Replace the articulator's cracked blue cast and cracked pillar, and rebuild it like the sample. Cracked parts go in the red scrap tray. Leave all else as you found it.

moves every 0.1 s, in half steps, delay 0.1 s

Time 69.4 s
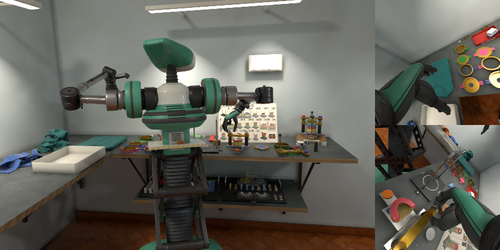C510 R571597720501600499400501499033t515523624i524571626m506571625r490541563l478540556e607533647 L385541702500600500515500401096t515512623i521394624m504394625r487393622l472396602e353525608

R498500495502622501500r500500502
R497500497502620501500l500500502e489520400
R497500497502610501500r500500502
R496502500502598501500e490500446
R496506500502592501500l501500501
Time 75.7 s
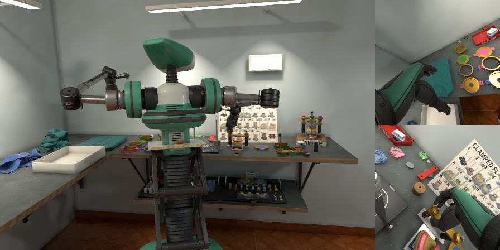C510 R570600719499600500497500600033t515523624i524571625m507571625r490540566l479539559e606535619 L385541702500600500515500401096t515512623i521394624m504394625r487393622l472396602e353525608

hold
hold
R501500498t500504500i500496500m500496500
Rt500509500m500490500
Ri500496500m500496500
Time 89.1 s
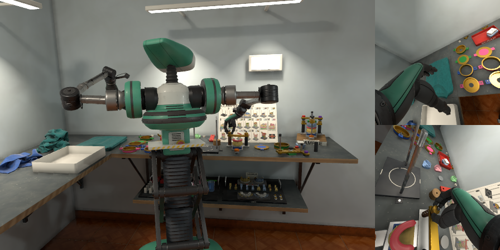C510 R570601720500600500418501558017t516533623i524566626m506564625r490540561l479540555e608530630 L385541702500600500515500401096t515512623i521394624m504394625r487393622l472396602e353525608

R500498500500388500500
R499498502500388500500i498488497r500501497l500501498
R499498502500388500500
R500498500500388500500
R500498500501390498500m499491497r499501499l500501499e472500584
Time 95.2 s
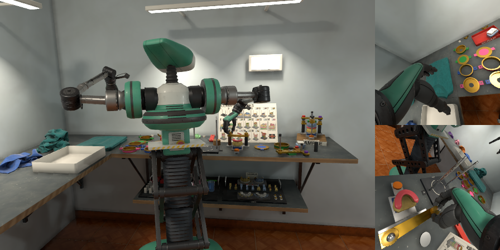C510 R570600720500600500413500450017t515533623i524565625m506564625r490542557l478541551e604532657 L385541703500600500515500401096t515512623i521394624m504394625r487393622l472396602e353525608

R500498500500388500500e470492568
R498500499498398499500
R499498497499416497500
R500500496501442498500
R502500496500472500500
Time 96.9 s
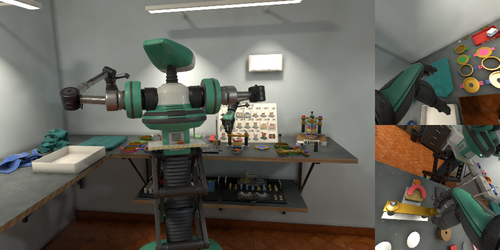C510 R570598720501600500435501424027t514526624i524569625m506569625r490542556l478541551e601532665 L385541703500600500515500401096t515512623i521394624m504394625r487393622l472396602e353525608

R502492496499624502500m500501500
R502492496502624501500r500500503
R500496496502624501500r500500502l500500502e518496382
R498498495502624501500r500500502
R497500497501620503500r500500502l500500502e499496396
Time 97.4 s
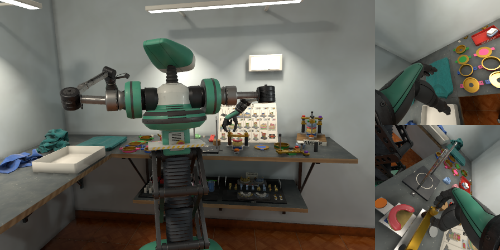C510 R571597719501600499402501520033t515523624i524571625m506571625r490540563l479539557e608531641 L385541702500600500515500401096t515512623i521394624m504394625r487393622l472396602e353525608

R499498497501612503500r500500502l500500502
R496498500502600501500r500500502
R496504498502588501500r500500502l500500502e492480456
R496504500502580501500
R497508501500580500500e497502486
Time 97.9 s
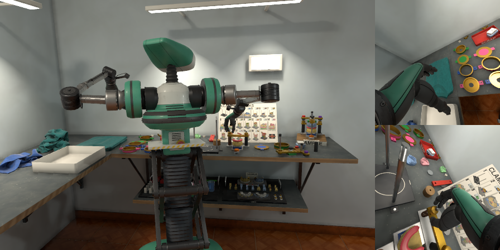C510 R570598718500600499453501588033t515523624i524571625m506571625r490540566l478539559e607527622 L385541702500600500515500401096t515512623i521394624m504394625r487393622l472396602e353525608

R497512503500580500500e501516498
R498512506503568499500
R498508504503540499500
hold
hold
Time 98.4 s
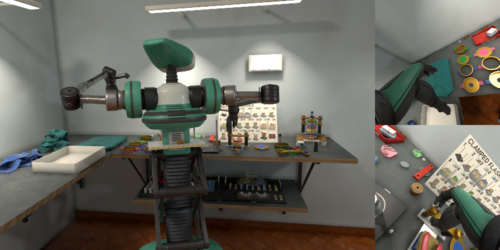C510 R569600719500600500503500600033t515523624i524571625m506571625r490540566l478539560e607529621 L385541702500600500515500401096t515512623i521394624m504394625r487393622l472396602e353525608

hold
R500500500500498500500t500504500i500496500m500495500
R500502500t500509500i500491500
Rt500504500i500496500m500495500
Rt500503500i500495500m500495500
Rt500503500i499501500m500495500
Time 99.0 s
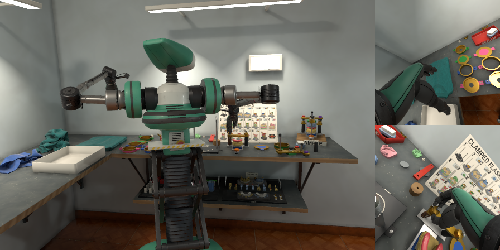C510 R569600719500600500502500600022t515529624i524566625m506566625r490540566l478539560e607529622 L385541703500600500515500401096t515512623i521394624m504394625r487393622l472396602e353525608

R501500498499496502500t501504499i499496499m500498499l501500499
R501500498499478502500t501511497i499493498m500496497r500500497l501500497
R502502496500458500500t502517494i499489497m500492496
R502500496500440500500t502517494i498488497m500491496r500500497e498474504
R503500499500430500500i498488497m500491497r500500497l501500497
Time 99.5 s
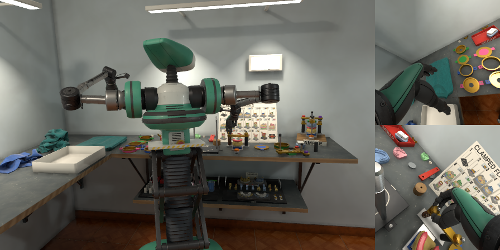C510 R570600719500600500483500599017t516533623i524566625m506564625r490540563l479539557e607528621 L385541703500600500515500401096t515512623i521394624m504394625r487393622l472396602e353525608

R502500501500426500500t501515495i498487496m500490496r500500497
R504498502500420500500i498487496
R502498501500416500500t500516495m500491497r500500497l500500498
R502498501502408501500l500500498
R502498501502400501500
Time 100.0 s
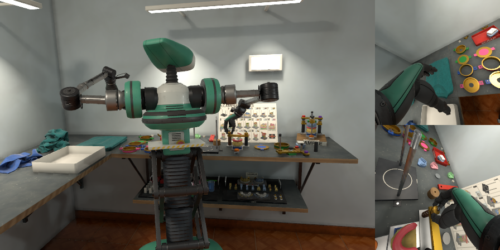C510 R570600719500600499425501567016t516533623i525565625m506564625r490540560l479539554e607527627 L385541703500600500515500401096t515512623i521394624m504394625r487393622l472396602e353525608

R501498503500392500500r500501498l500501498
R501498503500388500500
R501498503500388500500
R501498503500388500500r499501499l500501499
R501498503500390500500
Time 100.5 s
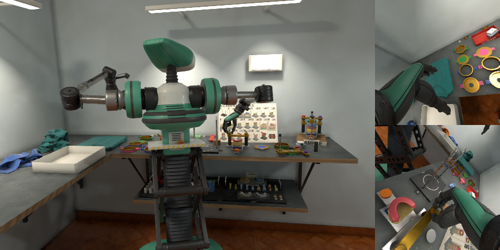C510 R570600720500600500402500479016t515533623i525565625m506564625r491541557l479540552e607531648 L385541703500600500515500401096t515512623i521394624m504394625r487393622l472396602e353525608

R501498503500390500500e472506584
R499498502501390498500r500502499l500501500
R499498502501388498500t500514495i498490497m500493497e470494568
R498500499501396498500t501515495i498489497m500492497
R499498497501412498500t500514495i498490497m500493497
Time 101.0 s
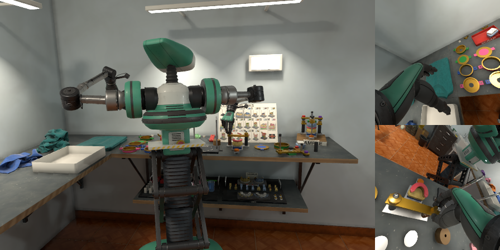C510 R570600721499600500462500407016t515532623i524564625m506564625r490543556l478542551e599533668 L385541702500600500515500401096t515512623i521394624m504394625r487393622l472396602e353525608

R500498496500440500500t500511497i498491498m501494498
R501500498500470500500t500511497i498492498m501495498
R501500498
Rt501513496m500495498
Rt501512496m500496498
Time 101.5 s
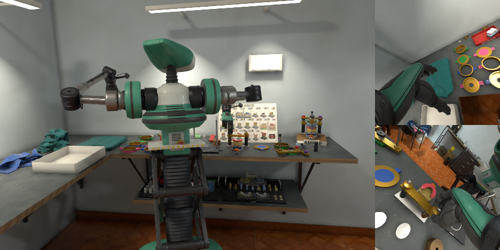C510 R570600720500600500497500400017t514531624i524564625m506563625r490543556l478542551e597532672 L385541702500600500515500401096t515512623i521394624m504394625r487393622l472396602e353525608

Rt501510497i499494498m500497499
Rt500504499i500498499m500499499
R501498498500504500500t500499500i500501500m500501500
R500496500500528500500t500499500
R500496500500556500500t500498500i500502500m500502500
R503492499500588500500t500498500i500503500m500502500
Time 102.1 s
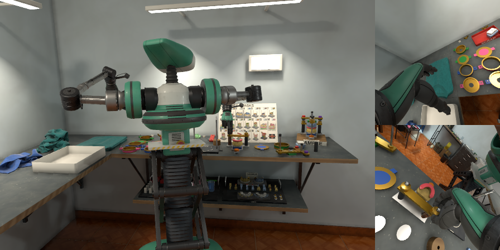C510 R570600720500600500485500401021t514529624i524565626m506565625r490543556l478542551e597532672 L385541703500600500515500401096t515512623i521394624m504394625r487393622l472396602e353526608

R503488497500608500500t500495500i500506500m500505500r500500501l500500501
R505486498499620502500t501495500m500505500r500498504l501498503
R503486497499622502500r500499503l500499503
R502490496499624502500r500498506l501498505
R502494496500624500500l500499503
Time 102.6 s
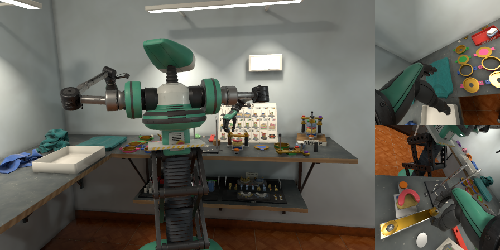C510 R570597720500600499410500456032t515523624i524571626m506570625r490542559l478540554e604532658 L385541702500600500515500401096t515512623i521394624m504394625r487393622l472396602e353525608

R500496494502624501500r500500504
R500498496502622501500r500500502l500500502e509494383
R498498495502618501500r500500502
R497500497502612501500r500500502
R496502498502600501500r500500502l501500502e492480434
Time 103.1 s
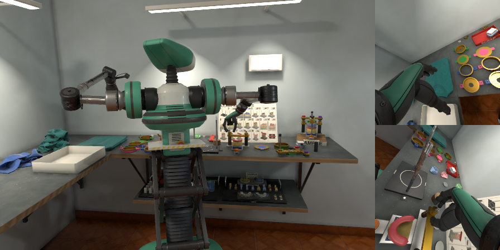C510 R571597719500600499417501556033t515523624i524571626m506571625r490541565l478539558e608530631 L385541702500600500515500401096t515512623i521394624m504394625r487393622l472396602e353526608

R496502500502588501500
R496502500502580501500
R496510498500578500500e496496488
R497514503500580500500e500514500
R498512506502570501500e502518512
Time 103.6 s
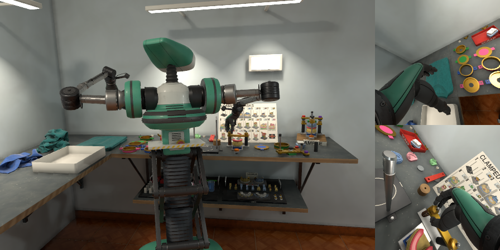C510 R570598718500600499477501597033t515523624i524571626m506571625r490541566l479539560e607525620 L385541702500600500515500401096t515512623i521394624m504394625r487393622l472396602e353525608

R498508504503542499500e502510512
Re500508504
hold
R500498500500500500500
Ri499498500
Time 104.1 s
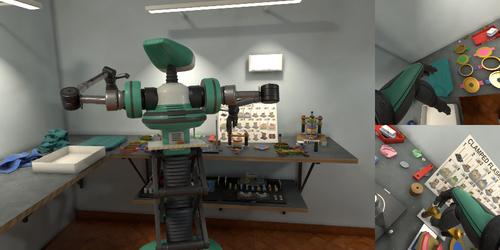C510 R569600719500600500502500600033t515523624i524571626m506571625r490541566l479539560e607529622 L385541702500600500515500401096t515512623i521394624m504394625r487393622l472396602e353525608

R500500500t500506501i499494500m500496501
Rt500509501
Rt500504500i500494500m500495500
Rt500505500i500499500m500494500
R500500500t500503499i500497499m500498499
R500500500499498502500t501510497i499494498m500496498r500500498l500500498
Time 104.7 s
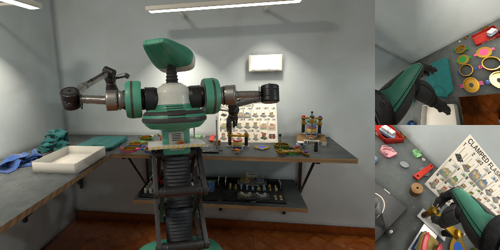C510 R569600719500600500503500600021t515529625i524566626m506566626r490541566l479539560e607528622 L385541703500600500515500401096t515512623i521394624m504394625r487393622l472396602e353525608

R501500498499482502500t502517494i499490497m500493496r500500497
R501500498500462500500t502520493i499489497m500491496l501500497
R501500498500442500500t501513496i499491498m500494498r500500497e499474502
R501500498500432500500t501511497i499492498r500500497l501500498
R503500499500428500500t501512497i498491498l500500498
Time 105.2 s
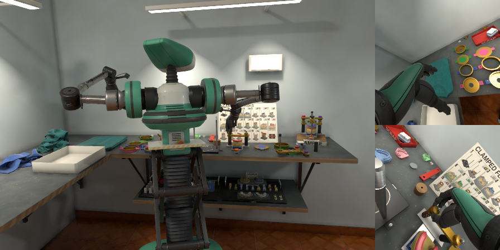C510 R570600719500600499480500598017t515533624i524566625m506565625r490541563l479539557e607526621 L385541703500600500515500401096t515512623i521394624m504394625r487393622l472396602e353525608

R502500501500422500500t501514495i498490497m500492497r500500497l500500498
R502500501500416500500t501516495i498489497l500500498
R502498501502410501500t501517494m500491497r500500497l500501498
R502498501502402501500l500501498
R501498503502394501500r500501498l500501498
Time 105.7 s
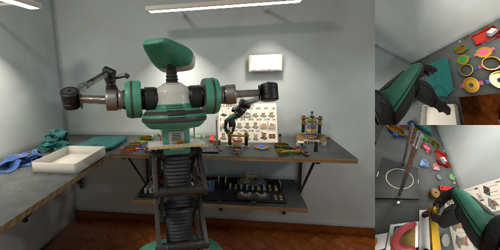C510 R570600720500600499422500563017t515533624i524566626m506565625r491540559l479540554e608527629 L385541702500600500515500401096t515512623i521394624m504394625r487393622l472396602e353525608

R501498503500388500500
R501498503500388500500
R499498502500388500500i498488496r499501499l500501499
R499498502501390498500
R499498502501390498500
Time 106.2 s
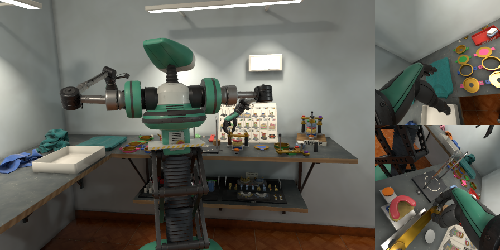C510 R570600720499600500404499473017t515533624i524565626m506564625r490541557l479541552e606531652 L385541703500600500515500401096t515512623i521394624m504394625r487393622l472396602e353525608

R499498502501388498500r500501499e470502578
R497500501501388498500
R498498499501394498500
R499500497500410500500
R499500497500432500500
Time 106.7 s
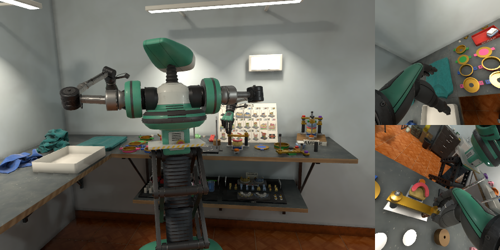C510 R570600721499600500466500406017t515533624i524565625m506564625r490543556l478542551e598533670 L385541703500600500515500401096t515512623i521394624m504394625r487393622l472396602e353525608

R501498498501464498500t501514495i499491497m500495497
R501498498501488498500t500512496i499493498m500496498
hold
Rt501514495i498492498m500495498
Rt501511497i499494499m500496499
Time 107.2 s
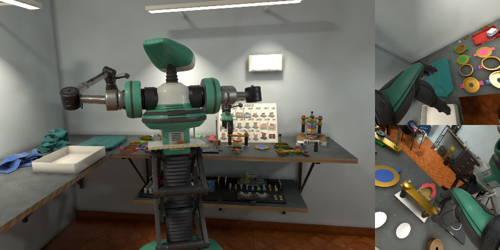C510 R569600721500600500497500400017t515532624i524565625m506564624r490543556l478542551e597533672 L385541703500600500515500401096t515512623i521394624m504394625r487393622l472396602e353525608

Rt500505499i499497500m500498500
R501498498500502500500t500499500i501500500m500501500
R501498498500522500500t500499500i500501500
R502496501500550500500t500499500i500502500m500502500
R502492501500582500500t500499500i500503500m500502500
R503488497499604502500t500497500i500504500m500504500
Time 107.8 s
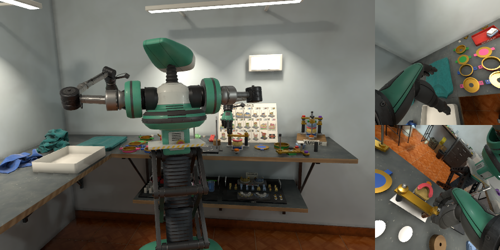C510 R570599721500600500475500403022t515529624i524566626m506566625r490543556l478542551e598533671 L385541703500600500515500401096t515512623i521394624m504394625r487393622l472396602e353525608

R503486497499618502500t500493500m500505500r500500503l500498504
R504486495500622500500t500494500r500499504l500499503
R502490496500624500500i499501500r500498507l501498506
R500494496500624500500r500499504e526488394
R500496496501624503500r500501503l500500503e519492385 Le497506503
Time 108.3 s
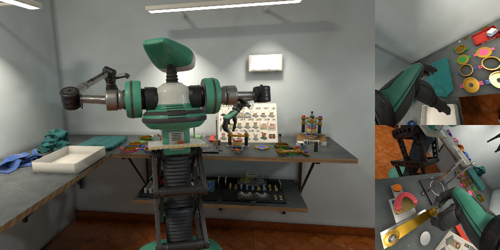C510 R570597720501600499404501472033t515523624i524570626m506571625r490541562l479540556e605532654 L385541702500600500515500401096t515512623i521394624m504394625r487393622l472396602e353525608

R500498496501624503500r500500502l500500502
R499496497502620501500r500500502l500500502
R498502495500612500500e496484410
R495502496502602501500r500499501
R496502498502592501500r500499501
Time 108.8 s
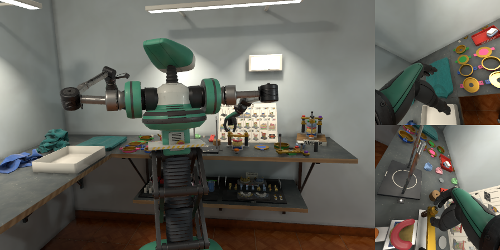C510 R570597719500600499426501568033t515523624i523570626m506571625r490541565l478539559e608528628 L385541702500600500515500401096t515512623i521394624m504394625r487393622l472396602e353526608

R496504498500582500500e494480467
R496506500500578500500r500500501
R495512502500578500500e500512494
R498514504503574499500
R500508504503548499500
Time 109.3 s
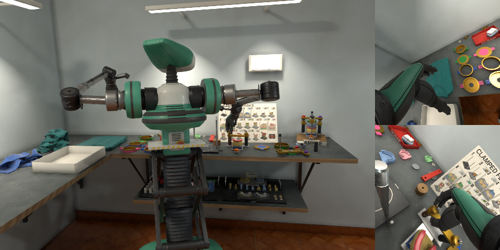C510 R569599719499600499488501599033t515523624i523570626m506571625r490540566l479539559e607525621 L385541702500600500515500401096t515512623i521394624m504394625r487393622l472396602e353525608

hold
R499500502500504500500
hold
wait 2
Rt500505500i500494500m500495500
R501500498m500491500
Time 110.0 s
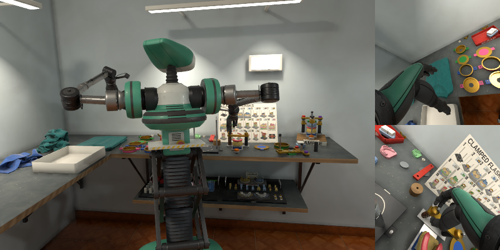C510 R569600719500600500503500600033t515523624i523570626m506571625r490540566l479539559e607527622 L385541702500600500515500401096t515512623i521394624m504394625r487393622l472396602e353525608

Ri500494499m500496500
Rt500504500i500499499m500495500
Rt500504500m500501500
R501500498500496500500i500499500
R501500498500478500500t500501500i500498500m500498500
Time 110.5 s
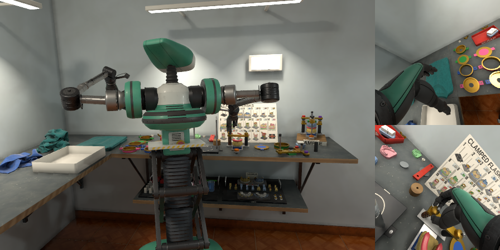C510 R569600719500600500503500600022t515529624i524567625m506565626r490540566l479539559e607527622 L385541703500600500515500401096t515512623i521394624m504394625r487393622l472396602e353525608

R501500498500458500500t501507498i499495499m500494498r500500498l500500499
R501500498498440499500t502514495i499491497m500490496r500500497l501500497e500474506
R501498498500432500500t502518494i498489497m500489496
R502498501500428500500r500500497
R502498501500424500500i498489497m500489496r500500497l501500498
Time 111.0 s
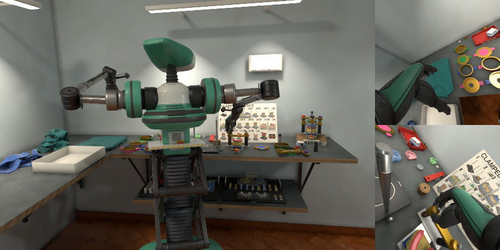C510 R570600719501600499466501594017t516533623i524566625m506564625r490540563l479539557e607523623 L385541703500600500515500401096t515512623i521394624m504394625r487393622l472396602e353525608

R502496501499418502500l500500498
R502496501501410503500t500516494r500500497l500500498
R502496501501400503500l500500498
R499496502502392501500r500501497l500501498
R499498502500388500500
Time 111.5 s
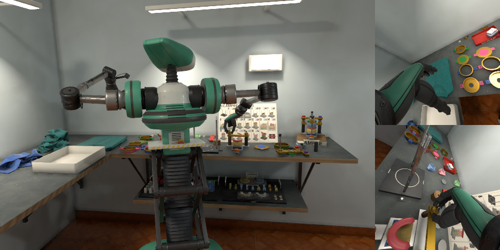C510 R570600720500600500412500547017t516533623i524566625m506564625r490540560l479539554e608528633 L385541703500600500515500401096t515512623i521394624m504394625r487393622l472396602e353525608

R501498503501388498500
R501498503501388498500t501517494r499501498l500501498
R499500502500390500500
R499500502500390500500
R499500502501390498500e471506577
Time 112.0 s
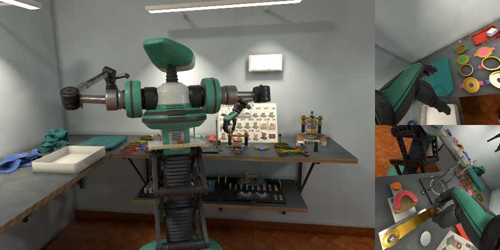C510 R570599720499600500411500454016t515533623i524565625m506564625r490542557l478541551e604532657 L385541703500600500515500401096t515512623i521394624m504394625r487393622l472396602e353525608

R497500501501388498500r500502499l500501500
R498498499501394498500
R499498497499412497500
R500498496501436498500
R501496498501466498500
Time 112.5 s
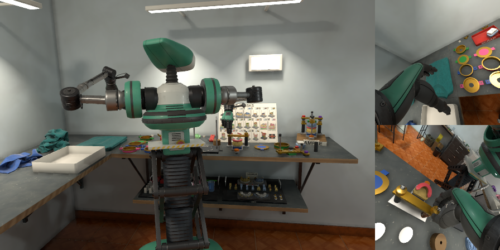C510 R570599721499600500482499402016t515533623i524565625m506564625r490543556l478542551e598534671 L385541703500600500515500401096t515512623i521394624m504394625r487393622l472396602e353525608

R501494498
hold
hold
hold
R497492501
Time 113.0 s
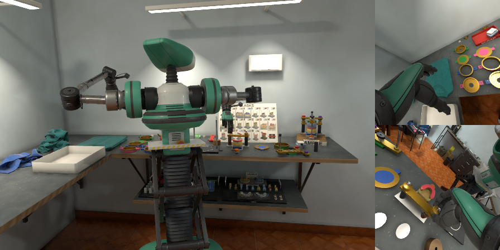C510 R570598720500600500497500400016t515533623i524565625m506564625r490543556l478542551e597534672 L385541702500600500515500401096t515512623i521394624m504394625r487393622l472396602e353525608

R492484503500504500500
R473478513500512500500e492490514
R451480523500522500500
R423494540500536500500
R401514550500546500500
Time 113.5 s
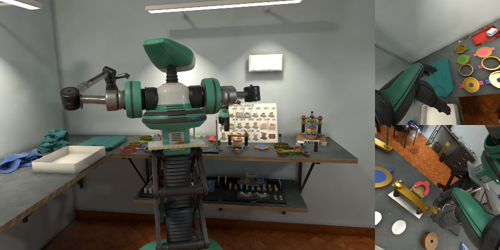C510 R563595724500600500486500401016t515533623i524565625m506564625r490543556l478542551e595532675 L385541702500600500515500401096t515512623i521394624m504394625r487393622l472396602e353525608

R388536556500550500500
R386548557499552502500
R388558558499552502500e444524553
R393564555502550501500e444526546
R407570546502544501500e448530537
